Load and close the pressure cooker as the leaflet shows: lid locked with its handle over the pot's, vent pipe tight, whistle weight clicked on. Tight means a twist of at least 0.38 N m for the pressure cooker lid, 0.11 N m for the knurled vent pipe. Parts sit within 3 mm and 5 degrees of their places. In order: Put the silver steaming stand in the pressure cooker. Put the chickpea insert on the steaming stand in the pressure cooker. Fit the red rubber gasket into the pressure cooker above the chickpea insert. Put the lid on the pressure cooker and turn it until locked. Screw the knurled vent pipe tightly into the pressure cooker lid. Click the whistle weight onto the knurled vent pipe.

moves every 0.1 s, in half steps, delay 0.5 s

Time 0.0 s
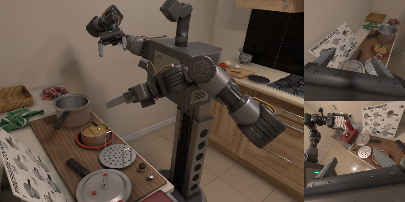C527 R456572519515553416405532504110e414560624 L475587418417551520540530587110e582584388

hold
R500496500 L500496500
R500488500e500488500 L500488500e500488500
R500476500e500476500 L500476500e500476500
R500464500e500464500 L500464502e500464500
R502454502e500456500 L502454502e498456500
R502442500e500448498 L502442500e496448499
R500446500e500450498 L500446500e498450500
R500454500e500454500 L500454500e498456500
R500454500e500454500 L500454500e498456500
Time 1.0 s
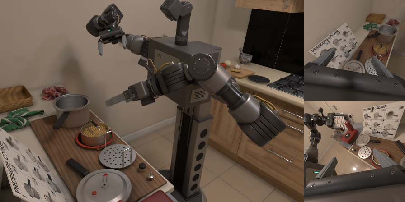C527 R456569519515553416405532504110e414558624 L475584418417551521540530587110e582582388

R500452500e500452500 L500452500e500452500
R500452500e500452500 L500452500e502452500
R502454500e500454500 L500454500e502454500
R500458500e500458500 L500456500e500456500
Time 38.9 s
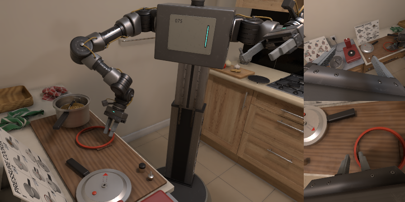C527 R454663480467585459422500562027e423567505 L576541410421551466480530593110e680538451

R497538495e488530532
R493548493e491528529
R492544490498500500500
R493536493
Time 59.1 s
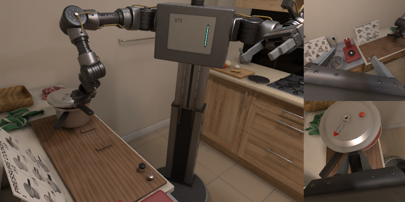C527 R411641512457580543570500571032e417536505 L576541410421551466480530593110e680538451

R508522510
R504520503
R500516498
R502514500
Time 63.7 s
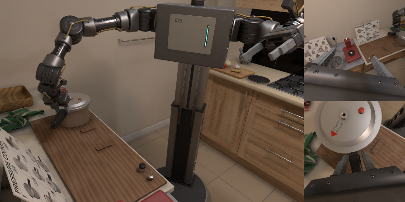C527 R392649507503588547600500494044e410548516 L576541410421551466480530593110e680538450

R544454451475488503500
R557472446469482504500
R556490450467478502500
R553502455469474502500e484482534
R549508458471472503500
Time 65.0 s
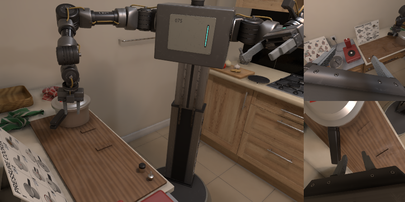C527 R412640488491599508597507524044e403537530 L576541410421551466480530593110e680538450

R552508461479468514500
R552506459481466515500
R555508457483466515500e518514461
R557508458485466515500
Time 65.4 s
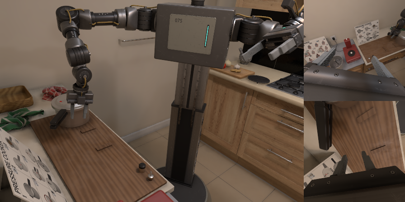C527 R421642480486598488589518542044e403539531 L576540410421551466480530593110e680538450

R559508458488466518500
R563508457490464519500
R563510455494464519500
R565512457499464518500
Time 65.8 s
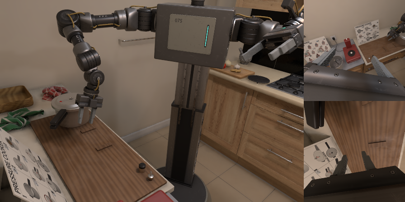C527 R431644472481594471575533557044e405543527 L576541410421551466480530593110e680538450

R567510456503464519500e553510426
R567510458505464517500e558506430
R567512458509464516500e562502430
R567514460514464515500e561500434
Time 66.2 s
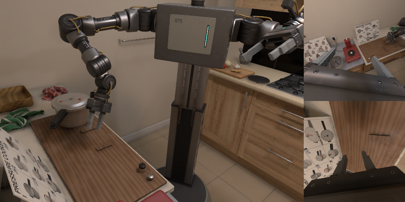C527 R443645463479588458554546570044e410546516 L576541410421551466480530593110e680538450

R567512460516464513500e567496437
R566512462519466510500
R566512464521466508500
R564512465521466506500
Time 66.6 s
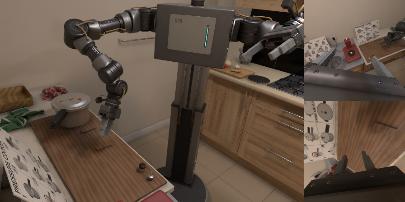C527 R456647455480586453529551581044e420549502 L576540410421551466480530593110e680538450

R564512465523466506500
R561510467524468504500
R561510467524468502500e568494462
R561512467524466501500e572496465
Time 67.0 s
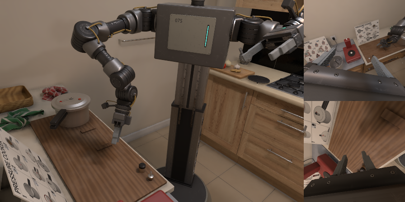C527 R469650446483589458503543590044e433549490 L576541410421551466480530593110e680538450

R563512467525466499500
R567512466525468497500
R572518463526474493500
R573524461526478493500
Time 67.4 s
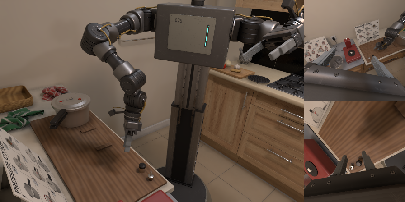C527 R480653440487594467483530594044e446549482 L576541410421551466480530593110e680538450

R558532470522486492500
R538534481515494495500
R516524493
R505510497
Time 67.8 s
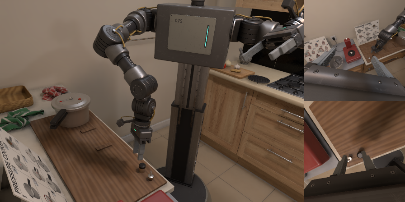C527 R493655434493598482461514591044e461550475 L577540410421551466480530593110e680538450

R498500500500500500500
hold
hold
R500500500
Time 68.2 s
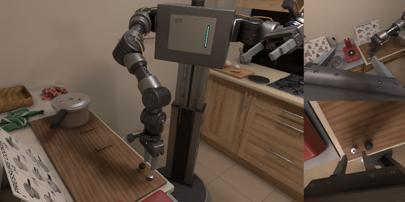C527 R507661427499600499449501586044e481557472 L577541410421551466480530593110e680538450

R500512500
R500530502
R501548504e518548514
R500554502498500500500e522556514
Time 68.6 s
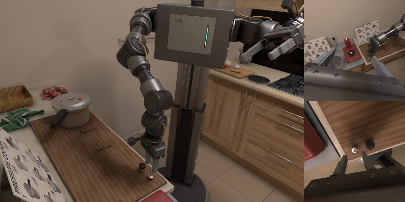C527 R507662426500600500449500586044e483558472 L576540411421551466480530593110e680538450

R500550500
R500540498
R500528500
hold
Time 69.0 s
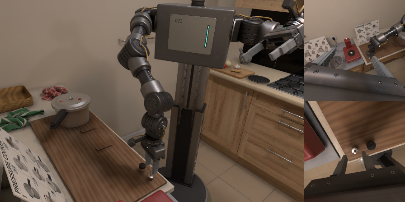C527 R507665426500600500449500586044e484561472 L577541410421551466480530593110e680538450

hold
hold
R500500500500500500460
R500500500500500500460
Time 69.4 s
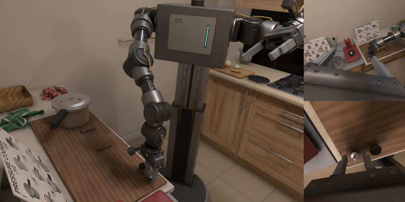C527 R507675426500600500449500586044e490570475 L576541410421551466480530593110e680538450

R500500502500500500461
hold
hold
hold
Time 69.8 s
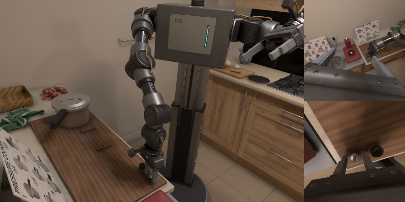C527 R507676426500600499449500586044e491572475 L577541410421551466480530593110e680538450

hold
hold
R500490500
R500478500
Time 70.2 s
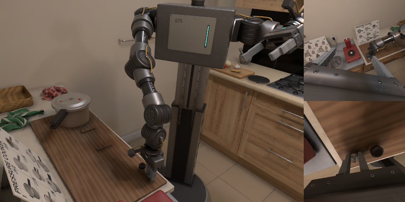C527 R507676427500600499449500586023e490572475 L577541410421551466480530593110e680538450

R500462500
R500454500
R500454500
R500462502
R500478500
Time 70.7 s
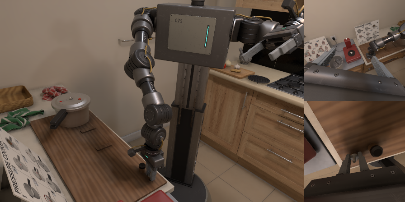C527 R507675427500600499449501586023e490571475 L577541410421551466480530593110e680538450

hold
R500498500
hold
hold
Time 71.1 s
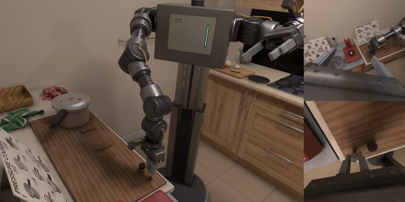C527 R507667426500600499449501586023e484564473 L576541410421551466480530593110e680538450

R485496517500498500500
R465490534500496500500
R443484552500490500500
R431480566502482498500
R426478571502472498500
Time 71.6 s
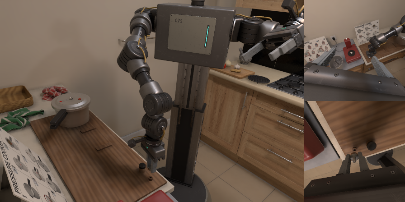C527 R507665426500600499449500586023e483562473 L577541410421551466480530593110e680538450

R425478573502466500500
R432478569500462500500
R435480565500462500500
R435480563502460500500
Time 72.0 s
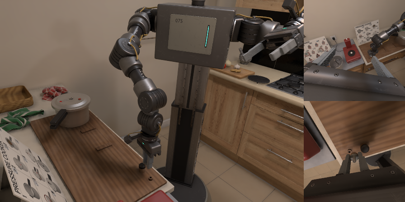C527 R502663432499600499446500584023e472560474 L577541410421551466480530593110e680538450

R435482563502460500500
R433482563502460500500
R435482563500462500500e425486555
R435480563500460500500e428488558
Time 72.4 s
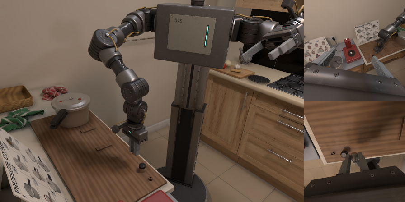C527 R487659446500600499429500571023e451553480 L576541410421551466480530593110e680538450

R435480565502460500500e432486560
R435480563502460500500e433488567
R435482563502462500500e436494571
R433482563500460500500
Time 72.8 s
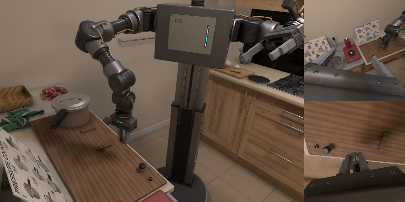C527 R476656457500600500414500552023e436547488 L577541410421551466480530593110e680538450

R436482561500460500500
R436482561500462500500e446488581
R435480563500462500500e448494590
R435480565500460500500e454490591
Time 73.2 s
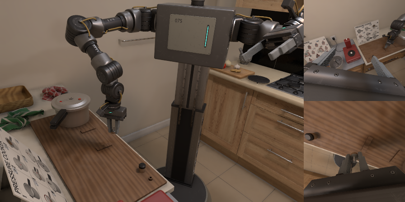C527 R461651471500600500403500523023e422544500 L576540410421551466480530593110e680538450

R435480565502460500500e459482588
R435482563502460500500e465488591
R436482561500460500500e469498602
R436480561500460500500e472500607
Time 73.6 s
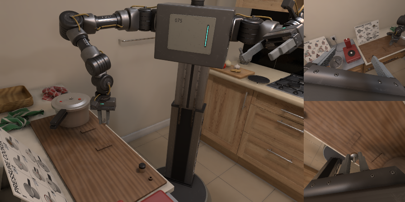C527 R450648482500600500400500499023e410542515 L576541410421551466480530593110e680538450

R435480565500460502500e479492602
R435482565502460502500
R435480563502460500500
R436480561500460500500
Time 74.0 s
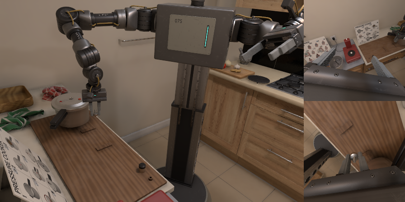C527 R435644496500600500405500469023e402540534 L576541410421551466480530593110e680538450

R433482563500460500500
R431480566500462500500
R428480570502464500500
R427482572500470502500
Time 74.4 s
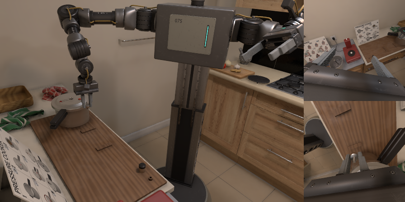C527 R424641507500600499415499447023e397539554 L576541410421551466480530593110e680538450

R430490568500478502500
R447506553500486500500
R465520532
R485518514
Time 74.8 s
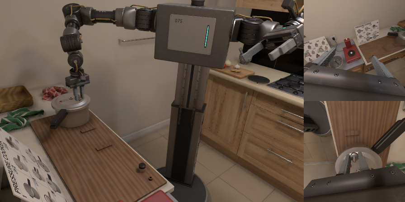C527 R409636522500600500436500423023e397538574 L576541410421551466480530593110e680538450

R495508503502500502500
hold
hold
hold
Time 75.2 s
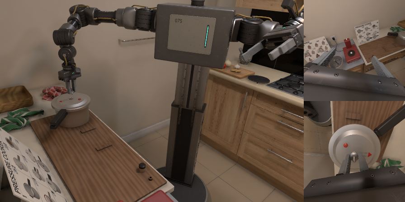C527 R396634535500600499449499414023e400540590 L576540411421551466480530593110e680538450

hold
R498508498
R499518496500500498500
R499520496
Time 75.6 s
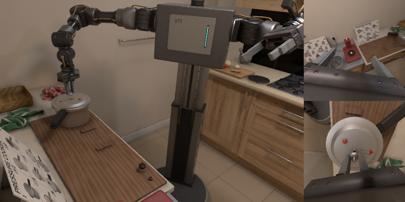C527 R394637536499600500450500414023e401541590 L576541410421551466480530593110e680538450

R500516498
R500514502
R500514502
hold
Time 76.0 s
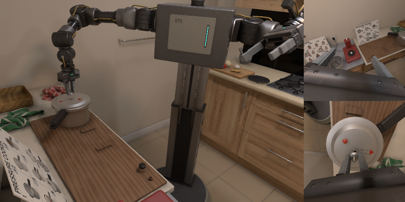C527 R394637537499600500450500414023e401541590 L576540411421551466480530593110e680538450

R500504500
hold
hold
R500502500500544500500
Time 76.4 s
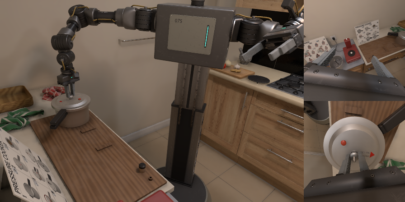C527 R394641536500600500450500414023e400541588 L576541410421551466480530593110e680538450

R500502500500588500500
R500502500500612500500
R500502500500614500500
R500502500500616500500
R500502500500616500500
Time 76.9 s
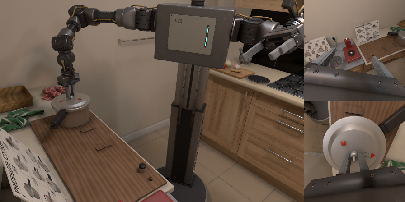C527 R394642536500600500450500414023e400541588 L577541410421551466480530593110e680538450

R500502500500616500500
R500502500500616500500
R500502500500616500500
R500502500500616500500
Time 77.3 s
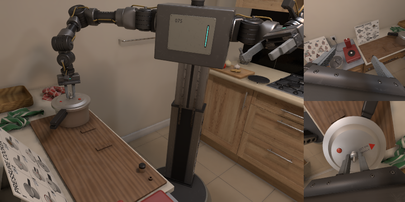C527 R394642536500600500407500464023e400541588 L577541410421551466480530593110e680538450

R500502500500616500500
R500502500500616500500
R500502500500618500500
R500502500500618500500
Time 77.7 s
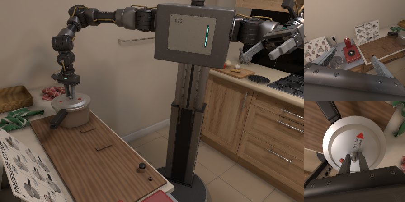C527 R394642536500600500408500540023e400541588 L577541410421551466480530593110e680538450

R500502500500616500500
R500502500500616500500
R500502500500616500500
R500502500500616500500
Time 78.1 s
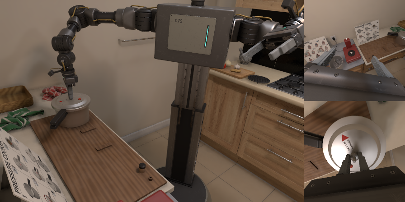C527 R393642536500600500455500589023e400542588 L577541410421551466480530593110e680538450

R500502500500616500500
R500502500500616500500
R500502500500616500500
R500502500500616500500
